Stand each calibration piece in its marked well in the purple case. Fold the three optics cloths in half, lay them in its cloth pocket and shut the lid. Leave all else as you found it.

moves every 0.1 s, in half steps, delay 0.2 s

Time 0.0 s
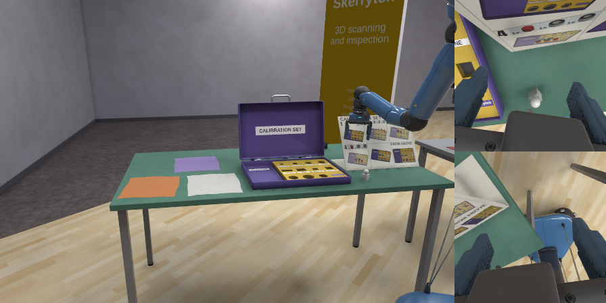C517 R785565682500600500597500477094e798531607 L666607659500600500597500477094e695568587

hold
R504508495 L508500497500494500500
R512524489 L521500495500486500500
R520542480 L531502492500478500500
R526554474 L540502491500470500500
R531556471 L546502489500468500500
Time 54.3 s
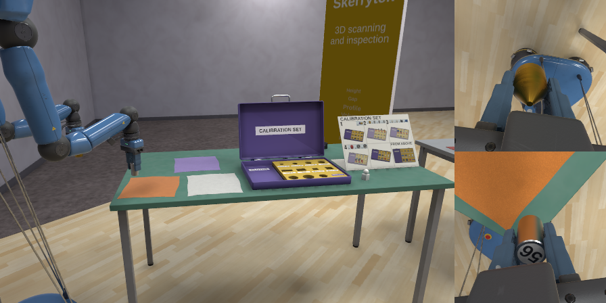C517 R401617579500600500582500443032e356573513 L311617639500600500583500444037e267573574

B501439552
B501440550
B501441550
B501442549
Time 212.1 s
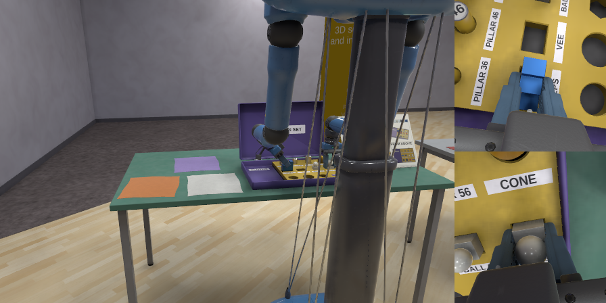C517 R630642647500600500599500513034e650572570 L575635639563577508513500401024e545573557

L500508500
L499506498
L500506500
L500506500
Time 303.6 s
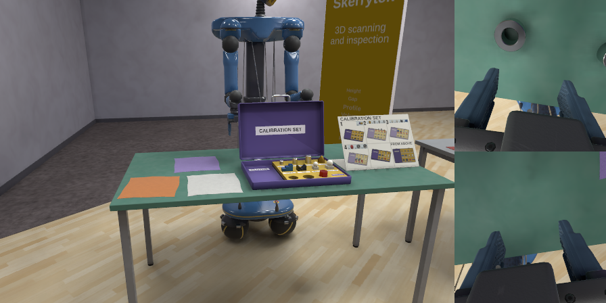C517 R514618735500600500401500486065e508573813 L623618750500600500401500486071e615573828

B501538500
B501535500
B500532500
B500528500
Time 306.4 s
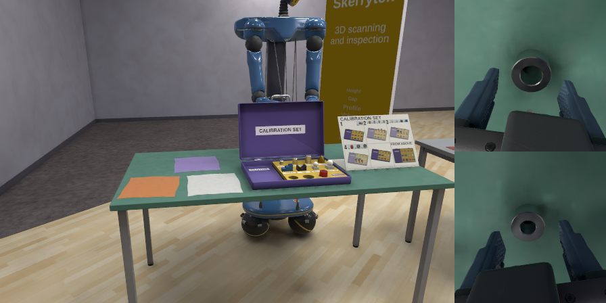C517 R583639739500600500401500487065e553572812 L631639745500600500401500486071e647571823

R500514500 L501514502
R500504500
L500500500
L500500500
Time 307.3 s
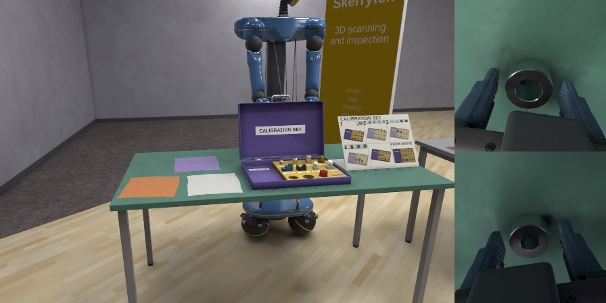C517 R583645739500600500401500487065e553572811 L630645745500600500401500486071e646571822

R500500500500500500460 L498500501500500500460
R500500500500500500490 L498500501500500500490
R500500500500500500490 L498500501500500500490
R500500500500500500490 L500500500500500500490
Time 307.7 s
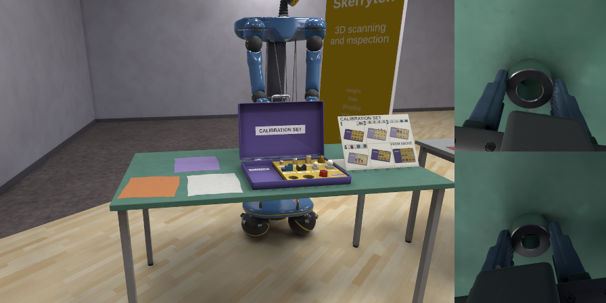C517 R583645739500600500401500487044e553572811 L630645745500600500401500486052e646571822

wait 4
R500482500 L500482500
R497462500 L501462502500502500500
R488446501499498498500 L510446503
R475440503 L521438509
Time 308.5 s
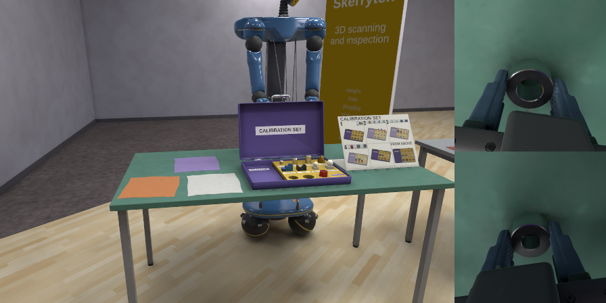C517 R583644739500600500401500487044e553572812 L630644745500600500401500486052e646571822

R461444503 L538442515
R448454503 L551454520
R441458503 L557458521
R439460504 L557458521
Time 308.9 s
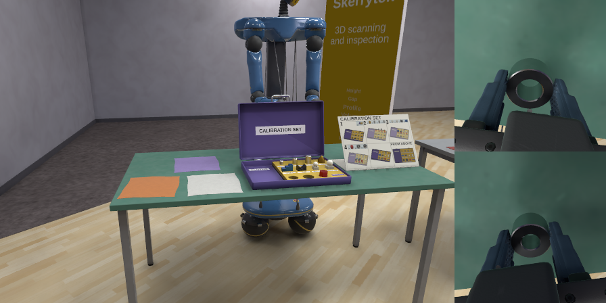C517 R578632739501600500401501486044e551573815 L635632747500600500401500487052e648572826

R439460504 L557460521
R441460503 L557462521
R453468504 L544468517
R468478503 L528478512
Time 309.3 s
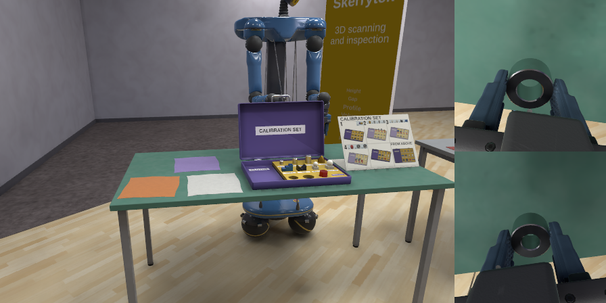C517 R565623740501600500401501486044e548573818 L648623751500600500401500487052e651573831

R484488502 L513488505
L506494501
hold
R500498500
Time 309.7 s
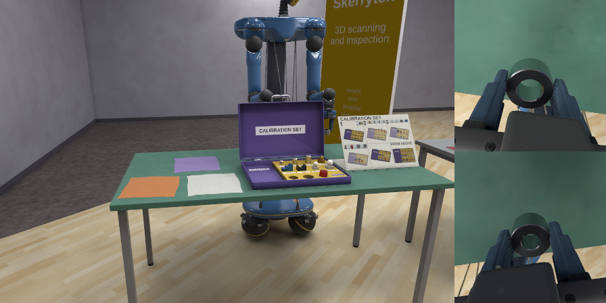C517 R557618740501600500401501486044e546573819 L655618754500600500401500487052e652573833

hold
B500498500
B500495500
B500491500
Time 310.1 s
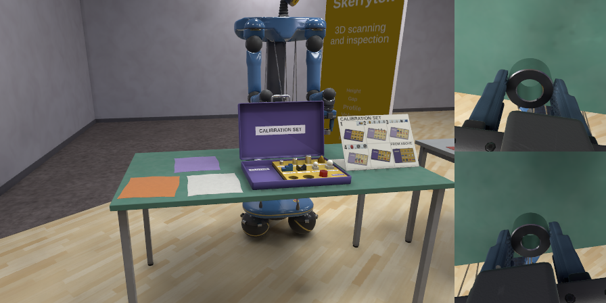C517 R557618740501600500401501486044e546573818 L655618754500600500401500487052e652573833

B500487500
B500483500
B500480500
B500476500
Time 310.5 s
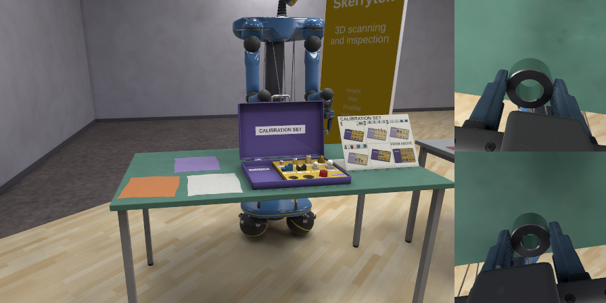C517 R553618740500600500401500486044e543573818 L651618753500600500401500487052e648573832

B500473500
B500470500
B499466500
B499463500
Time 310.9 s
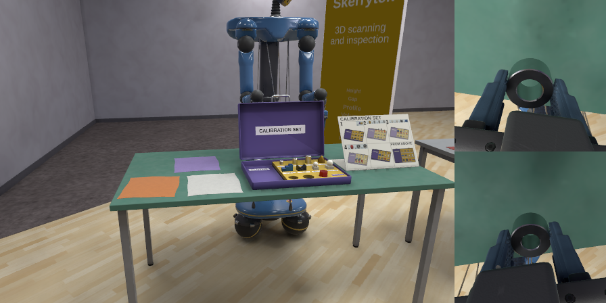C517 R542618738501600500401500486044e532573817 L640618752500600500401500487052e638573831

B500460500
B500457500
B500454500
B500452500
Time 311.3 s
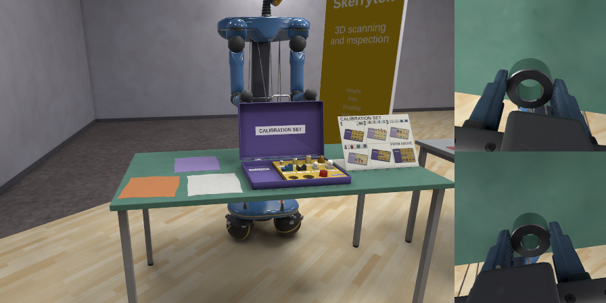C517 R525618736500600500401500486044e516573815 L623618750500600500401500487052e622573829

B500450500
B499448500
B499445500
B500443500
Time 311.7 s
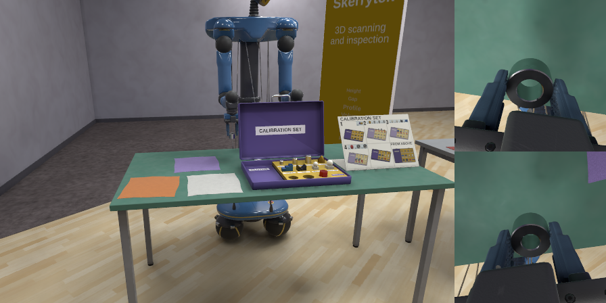C517 R503618733501600500401501486044e495573812 L601618746500600500401500487052e601573826

B500443500
B500441500
B500440500
B500439500
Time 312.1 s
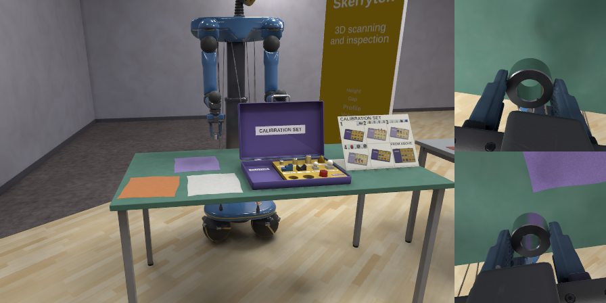C517 R477618730501600500401501486044e470573808 L576618743500600500401500487052e576573823

B499438500
B499437500
B500437500
B500437500
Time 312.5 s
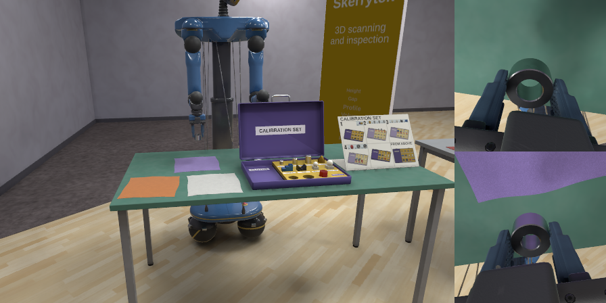C517 R450618726501600500401500486044e443573805 L548619740500600500401500487052e549573819

B499437500
B499438500
B500439500
B500440500
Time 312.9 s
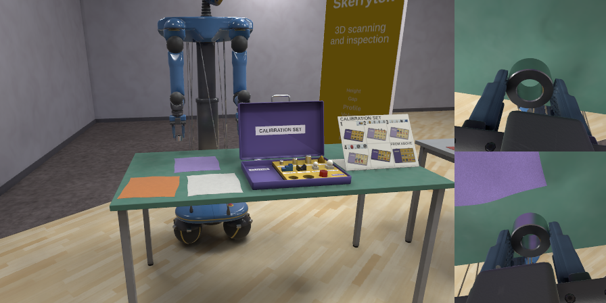C517 R422619722501600500401501486044e415573801 L520618736500600500401500487052e521573815

B500440500
B500442500
B500443500
B499445500
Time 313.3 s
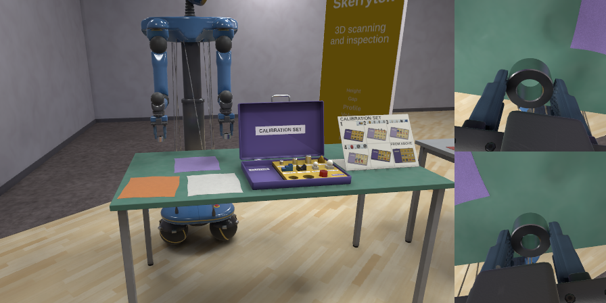C517 R395618719501600500401501486044e388573798 L494618732500600500401500487052e494573812

B499447500
B500450500
B500451500
B500454500
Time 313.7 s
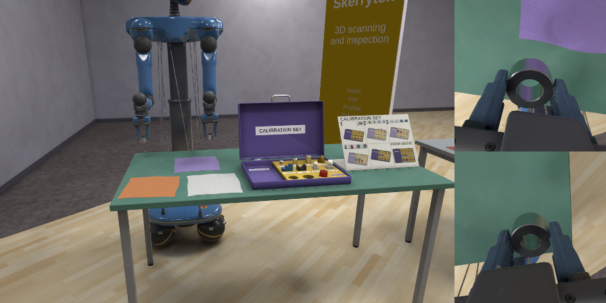C517 R371619716501600500401501486044e364573794 L469618729500600500401500487052e469573809

B500457500
B500459500
B499462500
B499465500
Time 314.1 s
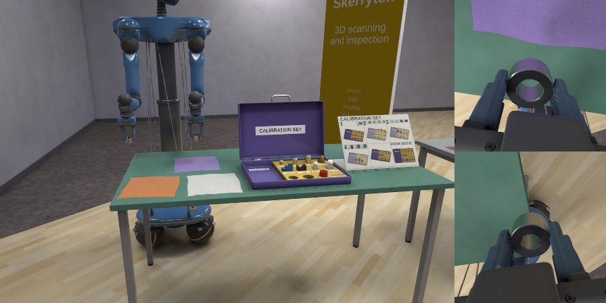C517 R351619713501600500401501486044e343573792 L449618726500600500401500487052e449573806

B500469500
B500472500
B500475500
B500479500
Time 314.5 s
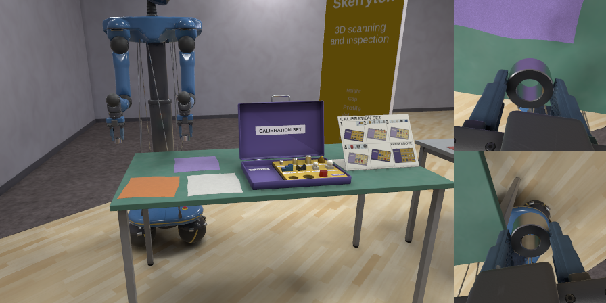C517 R336618711501600500401501486044e327573790 L434618725500600500401500487052e433573804

B500483500
B500486500
B500490500
B500494500
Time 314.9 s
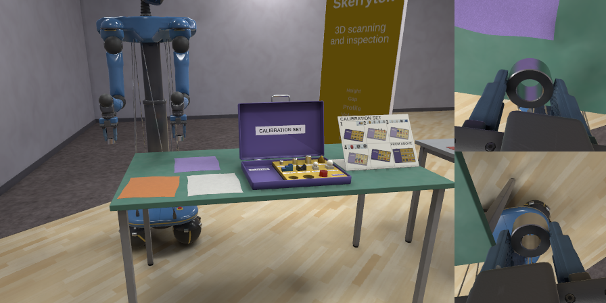C517 R327619710501600500401501486044e318573788 L425618723500600500401500487052e423573803

hold
B500498502
B500495504
B500492507
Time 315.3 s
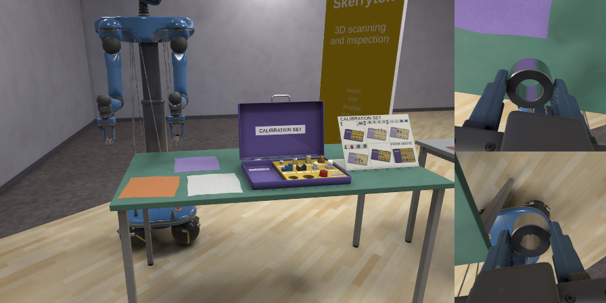C517 R325618710501600500401501486044e315573788 L423618723500600500401500487052e420573802

B501489510
B501485512
L497496500 B501481515
B501478519
